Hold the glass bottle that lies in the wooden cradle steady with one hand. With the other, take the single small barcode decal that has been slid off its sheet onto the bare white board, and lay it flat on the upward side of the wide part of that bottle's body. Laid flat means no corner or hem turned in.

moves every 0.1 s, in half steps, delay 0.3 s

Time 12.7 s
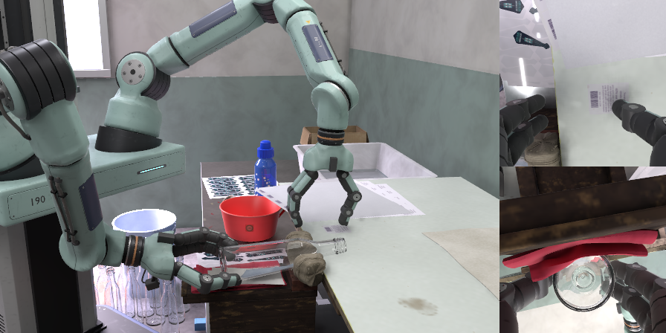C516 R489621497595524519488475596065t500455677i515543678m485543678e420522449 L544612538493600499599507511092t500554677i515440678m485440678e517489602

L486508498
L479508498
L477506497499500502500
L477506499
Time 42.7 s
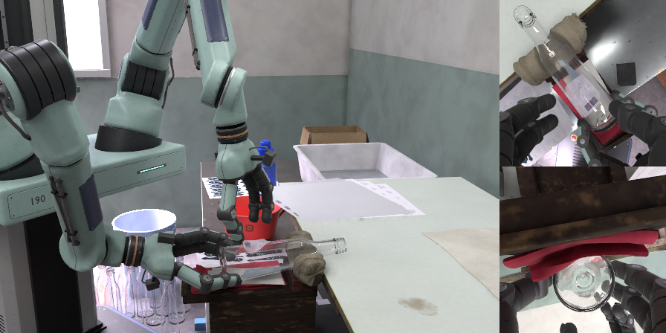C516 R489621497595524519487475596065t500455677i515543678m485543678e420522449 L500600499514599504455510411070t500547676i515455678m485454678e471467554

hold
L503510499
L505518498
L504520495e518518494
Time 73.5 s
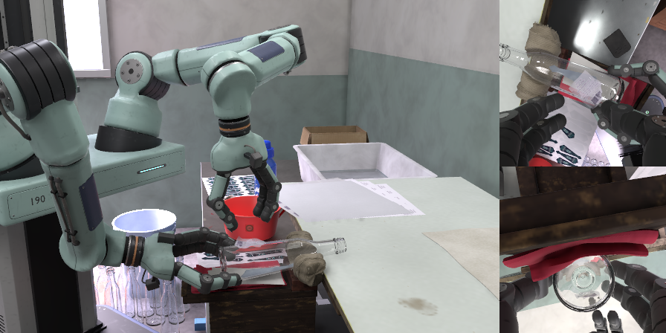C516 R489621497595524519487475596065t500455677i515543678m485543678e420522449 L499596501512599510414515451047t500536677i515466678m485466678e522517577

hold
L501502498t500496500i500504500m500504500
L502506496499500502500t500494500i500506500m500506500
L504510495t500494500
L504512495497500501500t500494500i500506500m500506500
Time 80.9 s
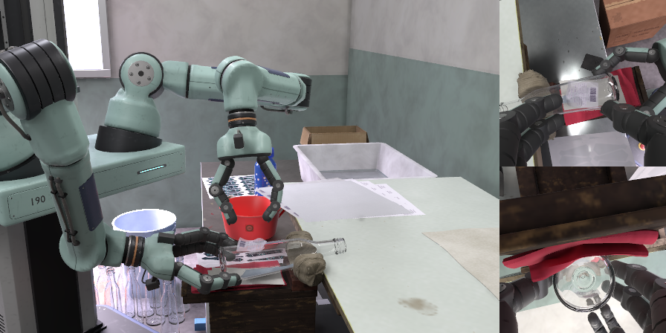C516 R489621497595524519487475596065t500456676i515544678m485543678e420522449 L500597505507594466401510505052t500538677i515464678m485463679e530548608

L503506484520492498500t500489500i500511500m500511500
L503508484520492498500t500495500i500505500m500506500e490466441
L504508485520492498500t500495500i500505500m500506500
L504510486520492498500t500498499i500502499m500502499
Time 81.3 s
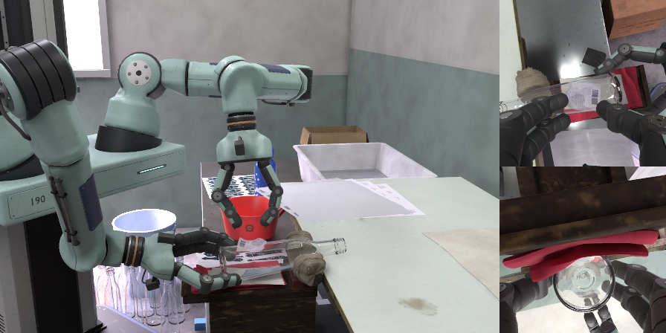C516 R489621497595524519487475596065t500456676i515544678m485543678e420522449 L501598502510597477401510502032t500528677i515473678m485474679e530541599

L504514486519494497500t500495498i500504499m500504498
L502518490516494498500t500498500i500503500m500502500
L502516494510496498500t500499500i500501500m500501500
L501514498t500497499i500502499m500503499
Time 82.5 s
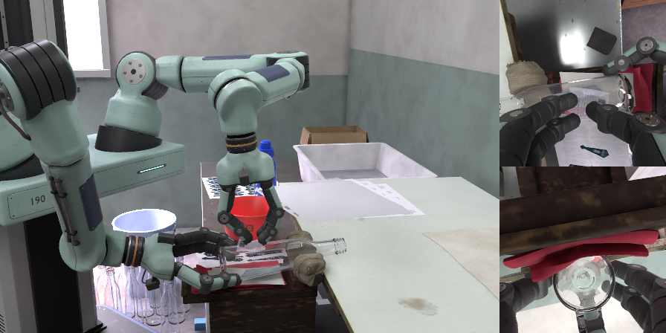C516 R489621497595524519487475596065t500456676i515544678m485543678e420522449 L502605498513599500401513496008t500516675i515484677m485485677e526533581

L503502503494494499500t500506501i500497500m500497500
L503502503491492501500i500498500
L503502503489492500500t500508501i500496500m500494500
L505502504487490501500i500498500
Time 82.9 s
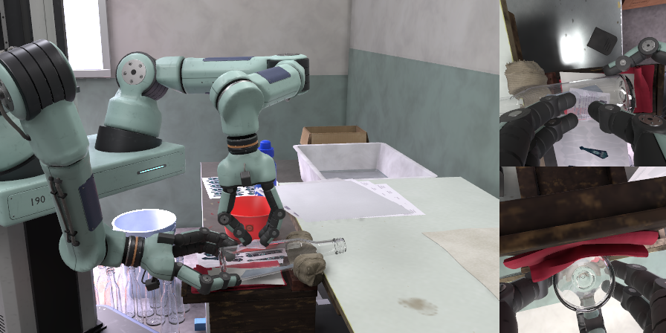C516 R489621497595524519487475596065t500456676i515544678m485543678e420522449 L503606498512599500401512494014t500519676i515482678m485483678e526534582

L504502506487490501500t500509501i500496500m500491501
L504502506485490500500t500507501
L505502504485490500500t500508501i500496500m500490502
L502502505485490500500t500507501i500497500m500496501
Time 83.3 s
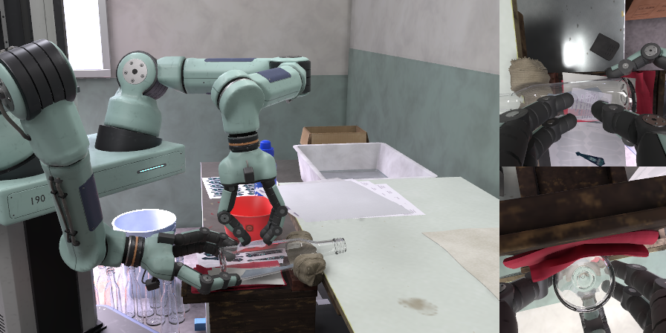C516 R489621497595524519487475596065t500456676i515543678m485543678e420522449 L504606499512599493401511488022t500524676i515478678m485480677e528536586

L502502505484490497500t500507501i500496500m500498500
L503502503486492498500e505526533
L501502503489494500500
L500502500494496499500t500502501
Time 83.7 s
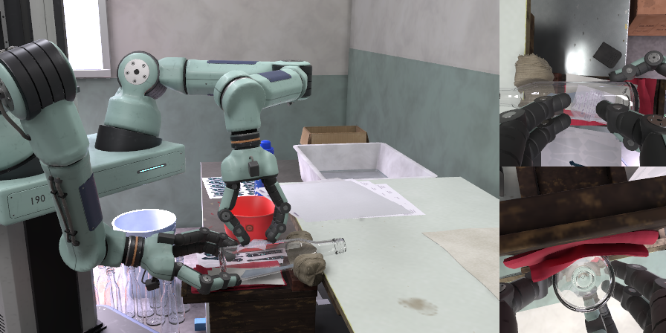C516 R489621497595524519487474596065t500455676i515543678m485543678e420522449 L505606500513598484403510479034t500530676i515475678m485472678e529539594

L498498499
L498492499t500504500i500497500m500497500
L498484499t500508500i500493500m500493500
L496474500i500491500m500491500
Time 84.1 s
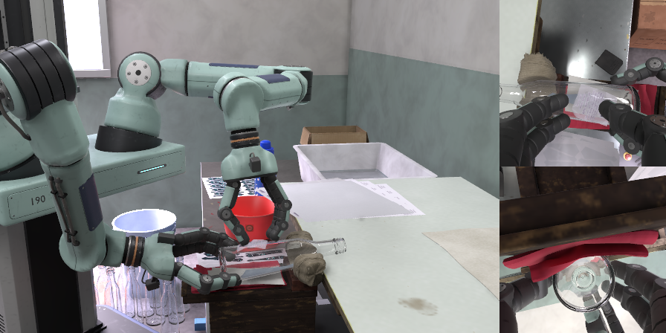C516 R489621497595524519487474596065t500455676i515543678m485543678e420522449 L505606501515596477404508474039t500533677i515472678m485472678e530543598

L488468508494508498500t500502500e503488514
L480466515488514497500e503502534
L479472519488516497500m500499500e504512537
L483478514491512496500
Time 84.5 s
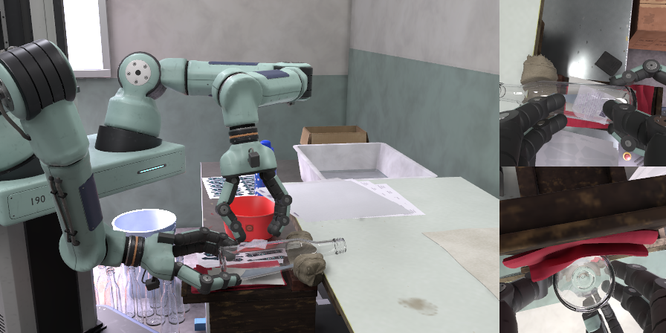C516 R489621497595524519487475596065t500456676i515543678m485543678e420522449 L504603500515596476404509474052t500540677i515466678m485466678e530539598

L490490509
hold
hold
hold
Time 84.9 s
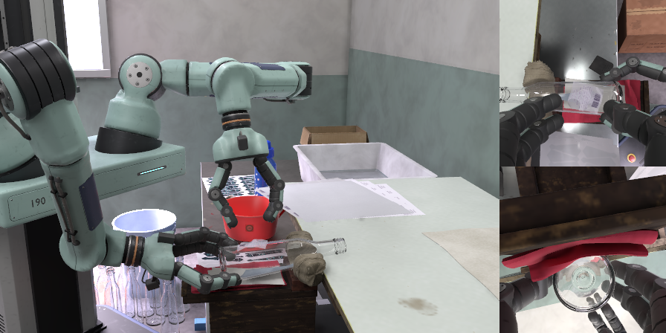C516 R489621497595524519487475596065t500456676i515543678m485543678e420522449 L500597503515594468402510483055t500540677i515462678m485462678e531540605

L504502495509496504500
L507502490518490508500
L511502485524484510500
L510502487526482511500e488456441
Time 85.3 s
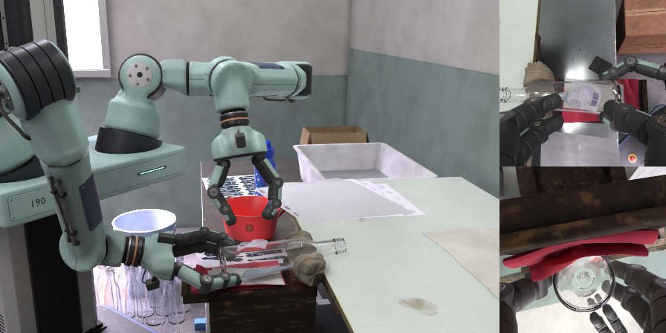C516 R489621497595524519487475596065t500456676i515543678m485543678e420522449 L500596504514594468402509483055t500539677i515462678m485462678e531540605

L510500487528482512500e487462440
L510500487528482512500
L510500487528482512500
L509502489528482512500
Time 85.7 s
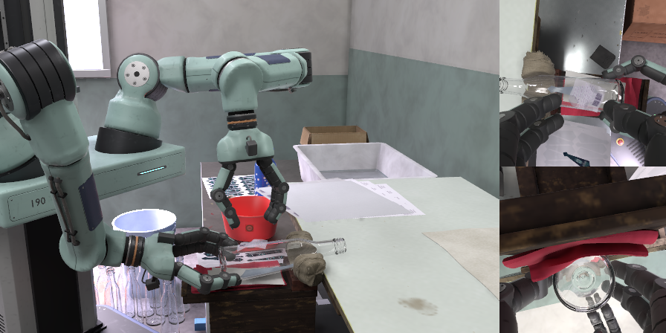C516 R489621497595524519487475596065t500456676i515543678m485543678e420522449 L502597502510599486404506474055t500539677i515462678m485462678e529531595

L511502490529482513500
L511502490528482510500
L510502487528482510500e471490435
L510502487528482512500
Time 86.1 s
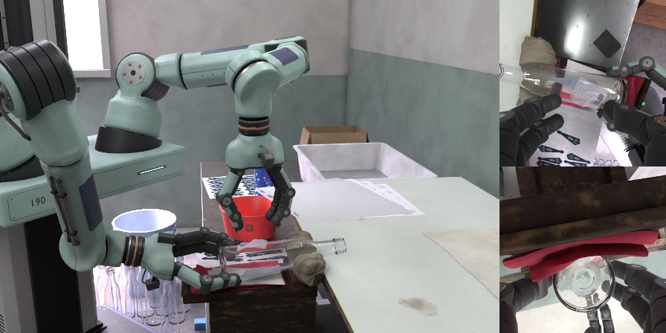C516 R489621497595524519487475596065t500456676i515543678m485543678e420522449 L504597500501600507408504462055t500539677i515462678m485462678e525524583

L512504488528482512500
L512504488528482512500
L509504489523486508500e472526444
L505502493515492504500e488554467
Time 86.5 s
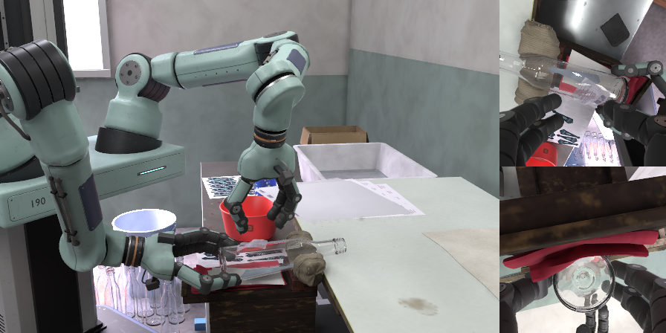C516 R489621497595524519487475596065t500456676i515543678m485543678e420522449 L506598497488595529414505449055t500539677i515462678m485462678e517521565

L503504497507496503500e501568487
L504502500502498501500
hold
hold
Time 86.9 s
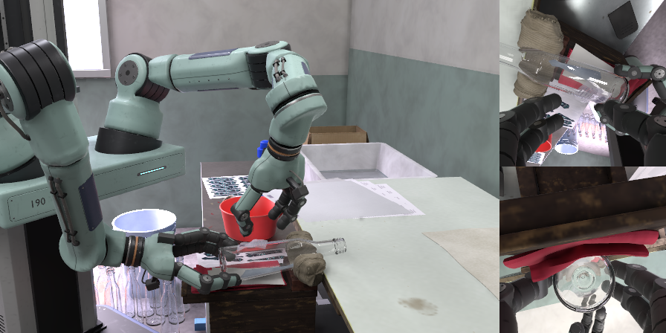C516 R489621497595524519487475596065t500456676i515543678m485543678e420522449 L507598496482590539417507444055t500539677i515462678m485462678e514526558

hold
L494502504494500493500t500498500i500501500m500501500
L485502509487498486500t500495500i500504500m500504500e524494541
L484502513482498481500t500492500i500508500m500508500e528492547
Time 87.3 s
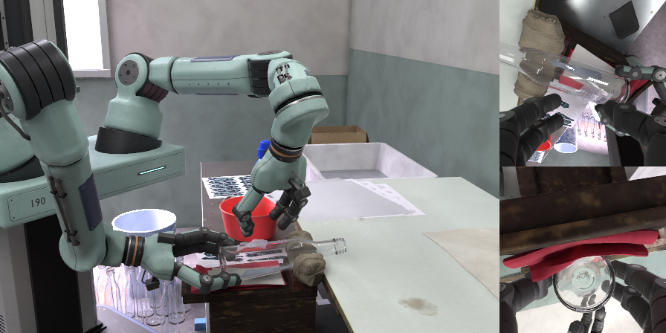C516 R489621497595524519487475596065t500456676i515543678m485543678e420522449 L508598496481590539418507444055t500539677i515462678m485462678e514531557

L484502511481498483500t500490500i500510500m500510500
L484502511481498483500t500494500i500505500m500505500
L484502511479498482500t500494500i500505500m500505500
L484502511480500481500t500497499i500502500m500502500
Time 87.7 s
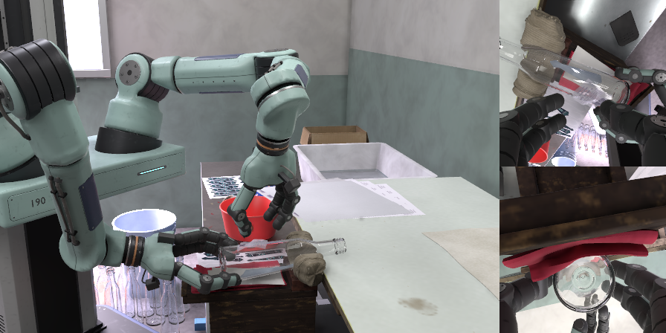C516 R489621497595524519487475596065t500456676i515543678m485543678e420522449 L505599498491595530419511442043t500533677i515468678m485468678e518531564

L484504511482498481500t500494498i500504499m500504499
L487506510482498481500t500499500i500502500m500502500e513508532
L488510508481498483500t500498500e512520527
L491516507485498485500t500496499i500503499m500503499
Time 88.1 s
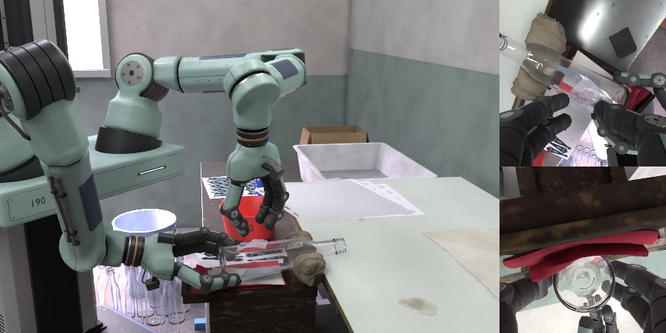C516 R489621497595524519487475596065t500456676i515543678m485543678e420522449 L502599499504599516421513440030t500526677i515473678m485473678e523531573

L496518505488500488500t500501500i500501500m500501500
L498520504
L502514501498500499500
L502512501
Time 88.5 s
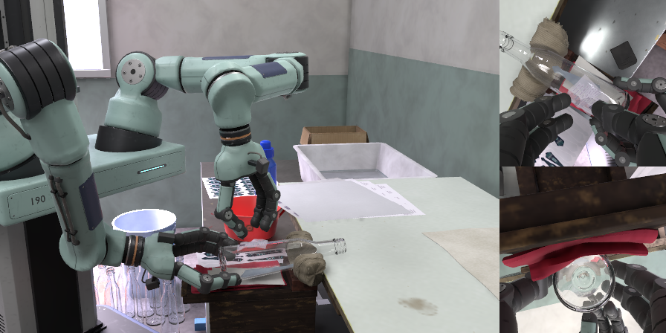C516 R489621497595524519487475596065t500456676i515543678m485543678e420522449 L500602501516599504424515437024t500522676i515476677m485476677e525533579

L500510500
L500508500
hold
L500502500
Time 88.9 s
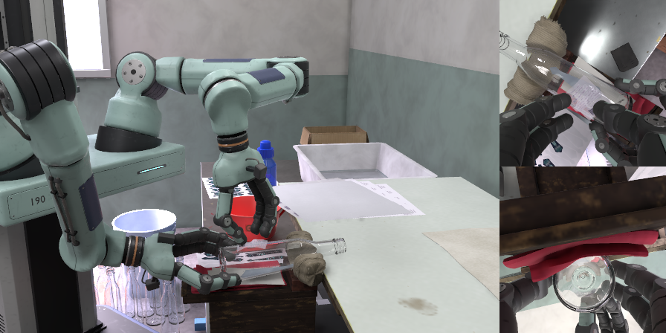C516 R489621497595524519487475596065t500456676i515543678m485543678e420522449 L500605501517599503424515437027t500525676i515476678m485476678e526536580

L498504499
L496504498499500502500t500501501
L496504498t500502501
L496504498497500503500
L494504498497500503500
L494504498498500504500t500504501
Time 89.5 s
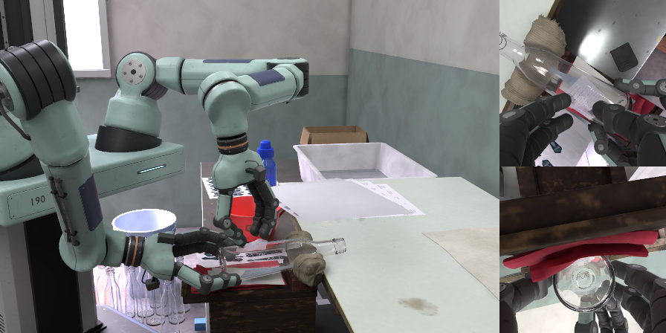C516 R489621497595524519487475596065t500456676i515543678m485543678e420522449 L500606500517599502424514437026t500524676i515476678m485476678e526536580

L494504498498500504500
Lt500505502
hold
L498502499t500505502
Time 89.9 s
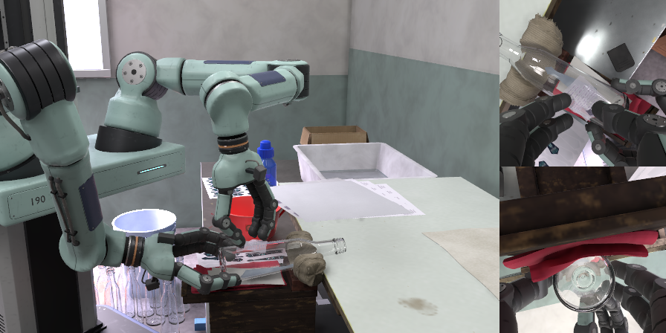C516 R489621497595524519487474596065t500456676i515543678m485543678e420522449 L499606500514599500424511436026t500524676i515476678m485476678e526538581

L498502499499500502500
L498498499e502510501
L497492501500502500500
L497480501t500500499
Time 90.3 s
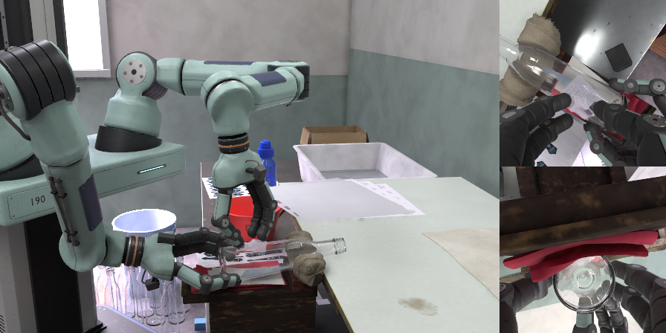C516 R489621497595524519487474596065t500456676i515543678m485543678e420523449 L499606500513599500424510436028t500526677i515476678m485476678e526538581

L498468499500506500500i500498500m500498500
L501468503502518501500t500502499i500495500m500495500
L503470503502530501500t500506499i500492500m500491500e501496507
L505472504502534501500t500506500i500493500e504506511
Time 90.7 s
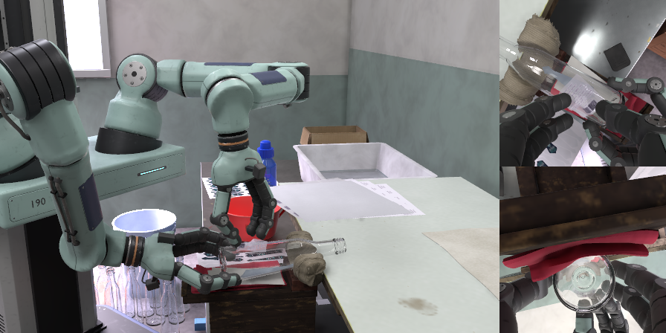C516 R489621497595524519487475596065t500456676i515543678m485543678e420522449 L499604500513599499423509437031t500529678i515476678m485476678e526538582

L504474506501530503500e502506510
L505482504502518501500
L501498503502506501500
hold
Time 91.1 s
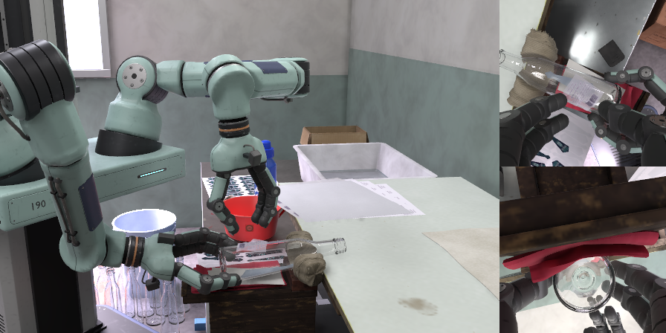C516 R489621497595524519487475596065t500456676i515543678m485543678e420522449 L499598500512599498413509452042t500533676i515469678m485468678e526536583

hold
hold
L500508500501492498500t500496500i500503500m500503500
L501514498502484496500t500495500i500505500m500505500
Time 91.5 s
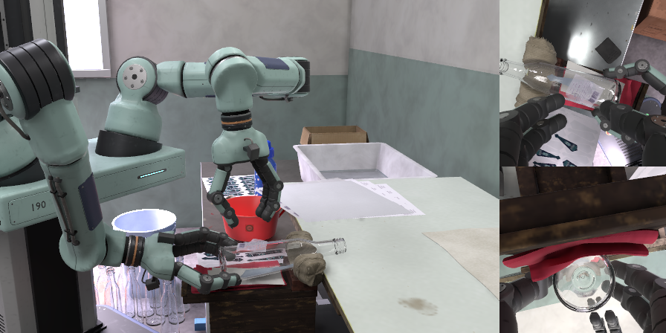C516 R489621497595524519487475596065t500456676i515543678m485543678e419522449 L499595501511599497409509459045t500534677i515467678m485467678e527536584

L501518498501478494500t500495500i500505500
L503518499501476492500t500495500i500505500m500505500
L503518499502476494500t500496500i500505500m500505500
L501520498502476494500i500501500m500501500e495494481
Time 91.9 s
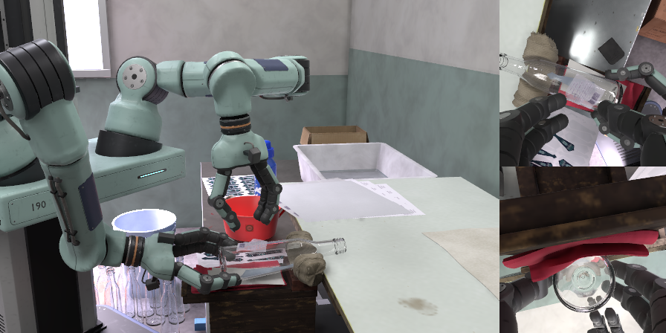C516 R489621497595524519487475596065t500456676i515543678m485543678e419522449 L500597501513599499413511452038t500531677i515470678m485470678e526535583

L503522499500482496500t500495498i500504499m500503499e498504490
L502522501499492497500t500499500i500501500m500499500e500514496
L501520503t500498500i500502500m500502500
L501510498t500496499i500503499m500504499
